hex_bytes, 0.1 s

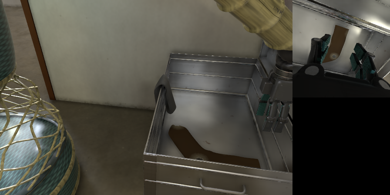R 366 439 532, -1 100 0, -16 0 -99, 64. Camera 858, -1 56 83, 100 1 0

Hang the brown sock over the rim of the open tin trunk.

7FE7FD8828008008006CB
